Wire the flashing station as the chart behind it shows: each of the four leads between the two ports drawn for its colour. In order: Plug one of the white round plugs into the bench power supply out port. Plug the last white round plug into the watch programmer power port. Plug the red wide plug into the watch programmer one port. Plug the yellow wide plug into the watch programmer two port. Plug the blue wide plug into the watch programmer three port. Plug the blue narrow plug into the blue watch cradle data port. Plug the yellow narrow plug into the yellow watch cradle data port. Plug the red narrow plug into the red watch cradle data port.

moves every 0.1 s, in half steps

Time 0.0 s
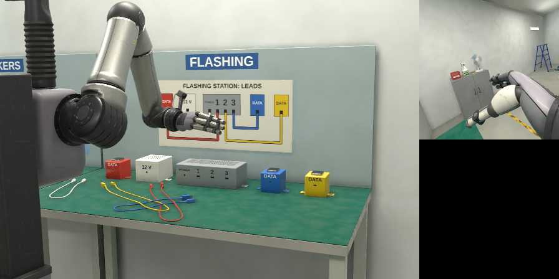C509 R509545580594535501511473404081t513490603i518589604m503590605r489590602e452476566

R497498500
R499500501501500501500
R494508506507500504500
R490520513516500510500
R481536523529502517500e503500500
R469552534540504525500e503500500
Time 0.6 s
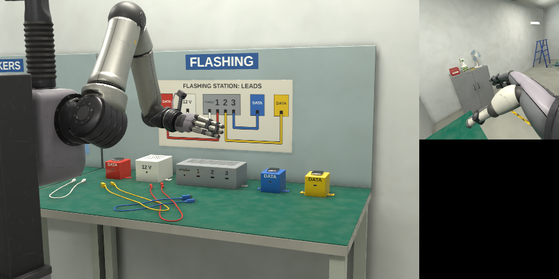C509 R507548582592539503512481402081t513490603i518589604m503590605r489590602e453476565

R455566549554506533500e504500499
R437578565566510542500e511500497
R419588577580518550500e515500496
R398592588588528558500e521502495
R375592594596540565500e525504494
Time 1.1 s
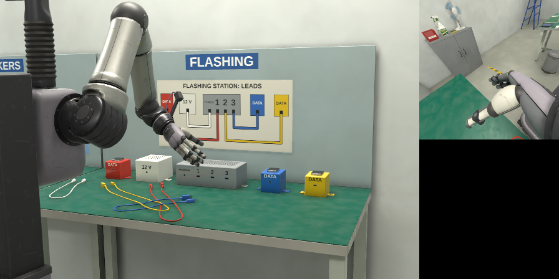C509 R494565596579559519500530405081t513490603i518589604m503590605r490590602e455477566

R356586597597556572500e530506495
R340574598597574578500e535508495
R330558597592594584500e541510495
R330536597585612591500e547514495
R339514600575628598500e549516495
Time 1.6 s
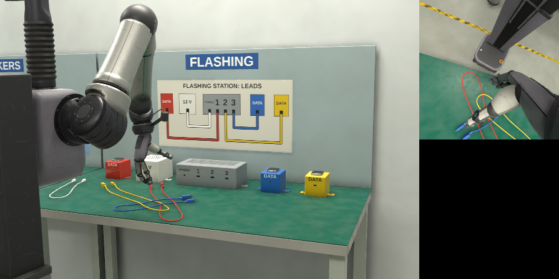C509 R461581616555578530433563460081t513490603i518589604m503590605r490590602e461478565

R359490602565642602500
R385468606554652605500
R419450609543660608500
R459438608535664610500
R499434599530664610500
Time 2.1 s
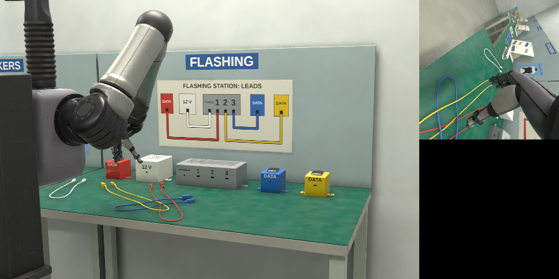C509 R438575638517596523425497566081t513490603i518589604m503590605r490590602e470482565

R538438584526662606500
R570448563521660602500
R597464538518656593500e549532492
R610480513515650585500e547532492
R616494487515642573500e544532492
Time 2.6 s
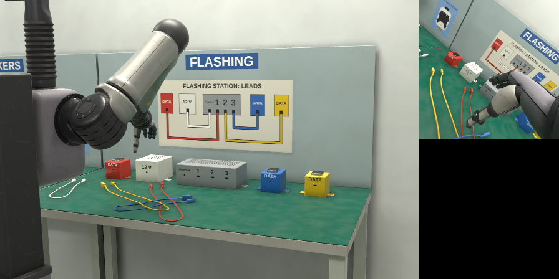C509 R450565651483590541540469586081t513490603i518589604m503590605r490590602e480488563

R613506464512634562500e535528492
R604512448509624551500e531526494
R592516436506612540500e527522493
R580518430503600531500e523520494
R564516428500586523500e520516494
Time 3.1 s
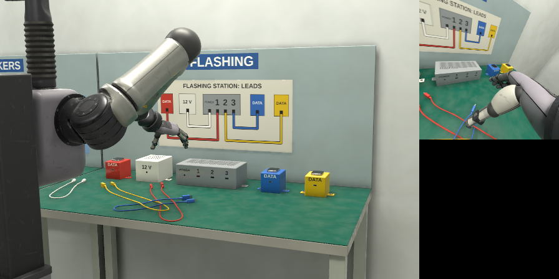C509 R471567642495581558598492520081t513490603i518589604m503590605r490590602e487493561

R550514434499572516500e515514496
R536510443499556510500e513512496
R525508457497540506500e508508497
R515504470499526504500e507506498
R507502484499514501500
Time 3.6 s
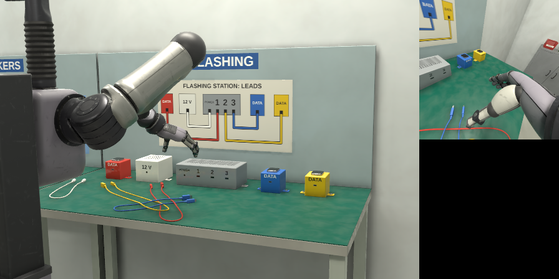C509 R480569631511582557598500481081t513490603i518589604m503590605r490590602e490495560

hold
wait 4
R497498500
hold
hold
R497512500
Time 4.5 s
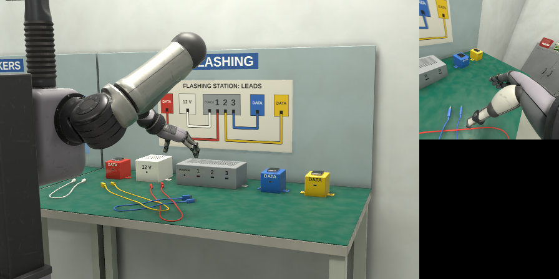C509 R480569630512582556598500479081t513490603i518589604m503590605r490590602e490495560

R497530500
R497554500494498500500
R499572501490496502500
R499584501484492502500
R499588501482490502500
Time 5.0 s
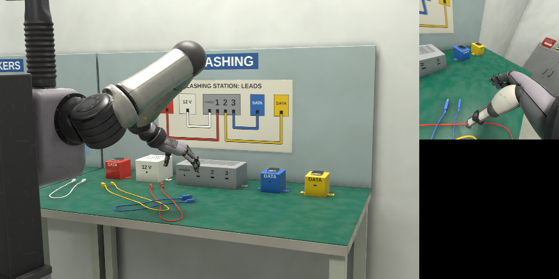C509 R480582630510585551598500482081t513490603i518589604m503590605r490590602e490500565

R499580501482490502500
R499566501483492503500
R500542500
R499520499494498500500
R499506499
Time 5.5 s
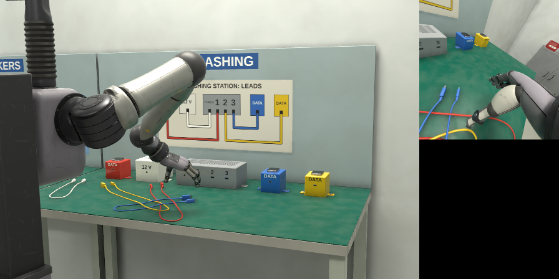C509 R480593630507590544599499486081t513490603i518589604m503590605r490590602e489506570

hold
hold
B500502500
B501507502
B503515504
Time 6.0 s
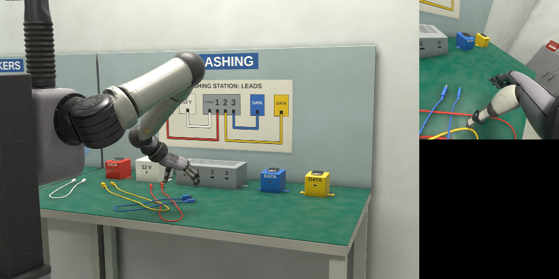C509 R479593631507590544599499486081t513490603i518589604m503590605r490590602e488506572

B504524506
B505533507
B506540509
B507547511
B507553512
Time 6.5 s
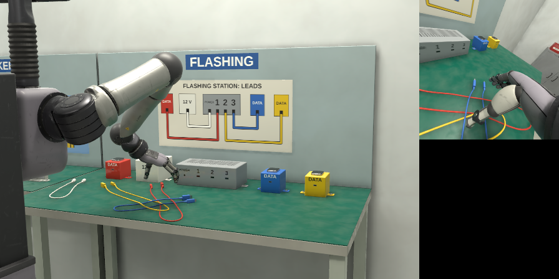C509 R460593648506590544599499489081t513490603i518589604m503590605r490590602e473506587

B508558513
B509563515
B510566516
B510569516
B510571516
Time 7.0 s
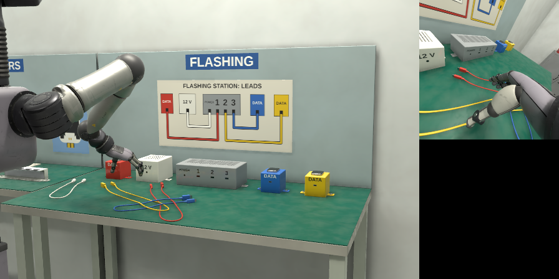C509 R427593675503590544600499495081t513490603i518589604m503590605r490590602e445506613

B510572517
B510571517
B510570516
B510567516
B509564515
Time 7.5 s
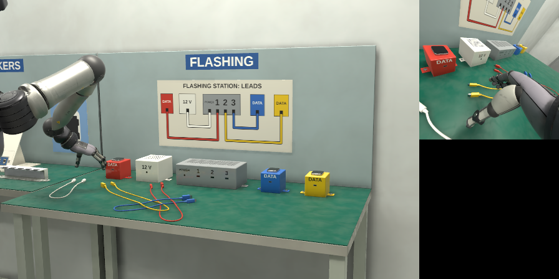C509 R390593701501590544600499501081t513490603i518589604m503590605r490590602e412506641

B508560514
B508555513
B507548512
B506542510
B505535508
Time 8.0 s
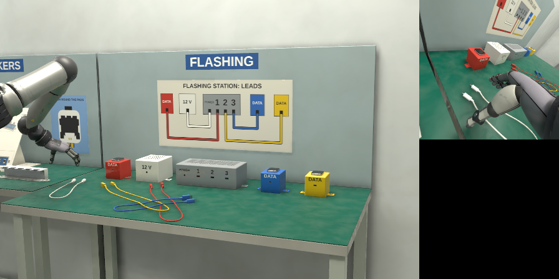C509 R363593718499590544600499505081t513490603i518589604m503590605r490590602e385506660

B504527506
B503519504
B502510502
hold
hold
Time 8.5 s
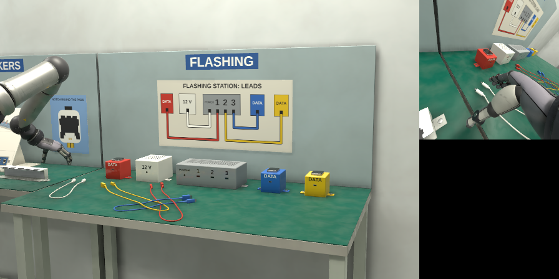C509 R356593723498590544600499506081t513490603i518589604m503590605r490590602e377506666

hold
hold
hold
hold
Ri499500500m500490501r500495501
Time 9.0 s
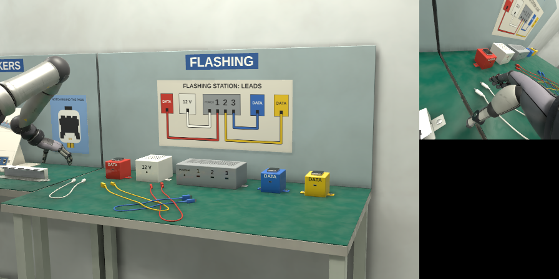C509 R356593722498590544600499506081t513490603i518589604m503590605r490590602e377506666

Ri497500500m500463490r500472499
Ri496500500m501450470r501448478
Ri496500500m502461461r502452460
Rm502481469r501472457
Rr501493472
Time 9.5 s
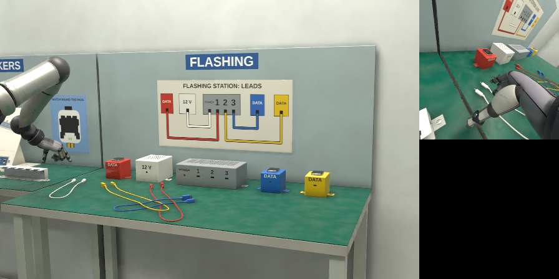C509 R356593722498590544600499506061t513490603i513588604m505537568r491534563e377506666

Rm500498494r501499489
Rm500500496r500500496
R503498497t500507501i500493500
R513496490497502500500t500510498i500488494r500500499
R525496483494504500500t500512495i500488492
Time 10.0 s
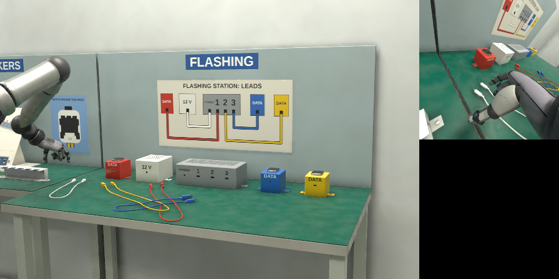C509 R358593722498590544600499506047t513497604i513577603m505537563r491534556e378506665

R541500475489506500500t500512489i500488487
R551512477482508502500t500511488i500490491
R555532484475512500500t501512491i501490495
R548548497473512499500t501511495i501491498
R534556508476512499500t501510499i502488500
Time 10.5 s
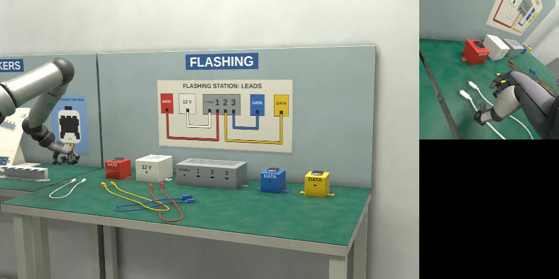C509 R368598718500595530600500499022t514515591i514562591m505537563r492534556e382507663

R519554515480508500500t501511500i501495500
R509546517486506500500i500495500
R502534513492504500500i500497500
Rt500500499i500497499
Rt500503497i502489496m500500498r500500498
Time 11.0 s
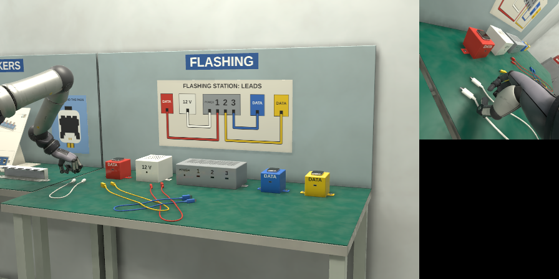C509 R370606721501597522600500495009t515524591i515554591m505537562r492534556e379514668

R499500501t500501500i500499500m500499500r500500499
Rt500506498i501493498m500500499
Rt500500501i499504502m500500501r500500501
R497500500
R497508511
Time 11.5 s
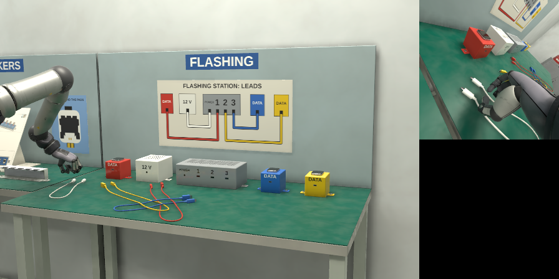C509 R370606721501597522600500495005t515526590i515552591m505537562r492534555e379514668

R497520523500498500500
R496534530i500501500
R496544533500496500500
R496544524
R497538514
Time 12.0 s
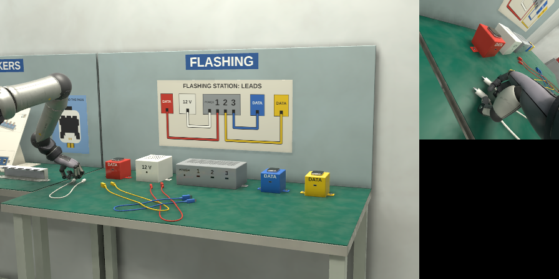C509 R369613726501598522600500497007t515525590i515554591m505537562r492534555e376520672

R497526506
hold
hold
hold
hold
Rt500505500i500495500
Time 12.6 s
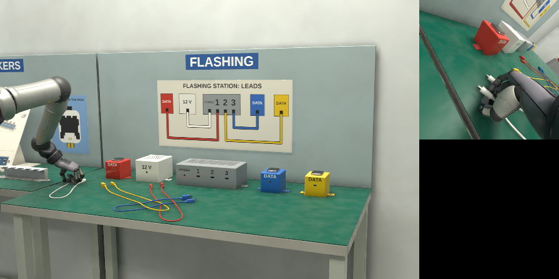C509 R369617727501597522600500497007t515525590i515554591m505537562r492534555e375523673

hold
hold
Rt500498500i500499500
Rt501506496i502492495m500500499r500500499
Rt502516490i504484489m500500497r500500497
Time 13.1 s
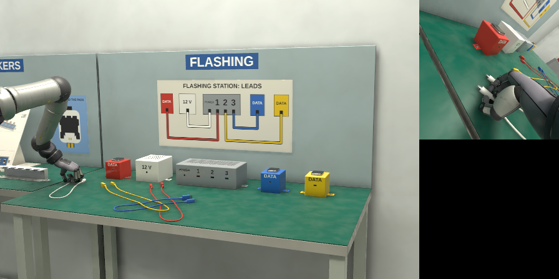C509 R369616727501597522600500497002t515528590i515550592m505537562r492534555e375523673

Rt503523484i505479483
Ri504481486m500500497
Rt504522486i505480486m500500497r500500498
Rr500500498
Rm500500497r500500498
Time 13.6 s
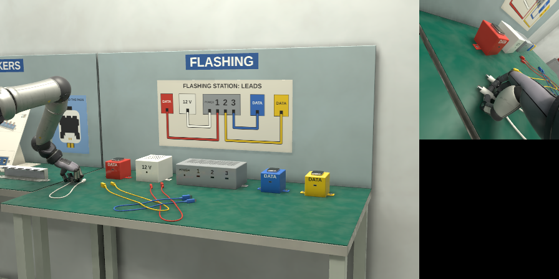C509 R369617727501597522600500497000t514531589i516548590m505537558r492534551e375523673

Rr500500498
hold
Rm500500498r500501498
Rm500500498r500498499
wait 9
R500484497
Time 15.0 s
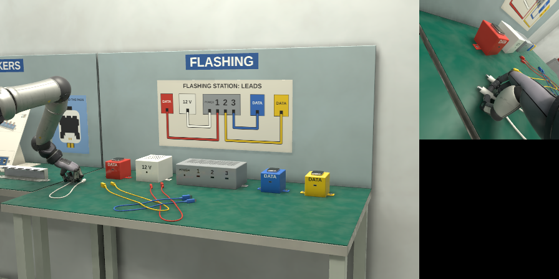C509 R369617727501597522600500497000t514531589i515548591m506537554r492532549e375523673

R503470497501502501500
R513450493502506507500
R525440486502512513500
R549434475504516518500
R570434465505520521500
